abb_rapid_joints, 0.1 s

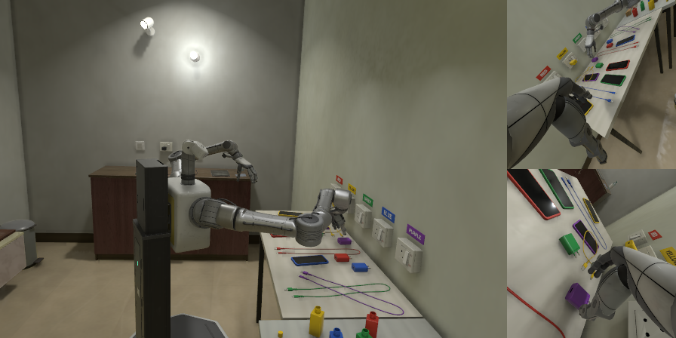R joints 68 63 -52 93 91 -58 -36, 756 -265 76, 33 -10 -94, 31 95 1, 66, tips 12 10 134, 26 92 136, 7 92 135, -11 43 71. L joints 54 95 -27 112 125 -69 -24, 542 370 202, 5 -7 -100, -49 87 -9, 104, tips 9 10 133, 25 -112 135, 6 -113 135, -11 -113 131. Torso joints 510. Base. Camera -423 -1481 690, 47 86 -19, 88 -48 4
T_ROB_R: MoveAbsJ [68.0,62.7,-52.3,93.2,91.3,-58.5,-35.8], vmax, fine, tool0;
T_ROB_R: g_MoveTo 65.8;
T_ROB_R: Set_thumb [11.9,9.7,133.6];
T_ROB_R: Set_index [25.8,91.6,135.7];
T_ROB_R: Set_middle [7.3,91.8,134.9];
T_ROB_R: Set_ring [-10.8,43.4,71.0];
T_ROB_L: MoveAbsJ [53.6,95.2,-27.4,111.8,125.3,-69.1,-24.2], vmax, fine, tool0;
T_ROB_L: g_MoveTo 103.7;
T_ROB_L: Set_thumb [8.8,9.9,133.1];
T_ROB_L: Set_index [24.9,-112.4,134.9];
T_ROB_L: Set_middle [6.5,-112.6,135.3];
T_ROB_L: Set_ring [-11.3,-113.2,131.3];
Set_torso [509.7];
Set_base [0.0,0.0,0.0];

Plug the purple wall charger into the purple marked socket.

T_ROB_R: MoveAbsJ [67.9,62.5,-52.4,93.0,91.1,-58.3,-35.8], vmax, fine, tool0;
T_ROB_R: g_MoveTo 66.2;
T_ROB_R: Set_thumb [11.8,9.3,133.6];
T_ROB_R: Set_index [25.7,91.8,135.7];
T_ROB_R: Set_middle [7.3,92.0,135.0];
T_ROB_R: Set_ring [-10.8,43.4,71.1];
Set_base [0.1,-0.1,0.0];
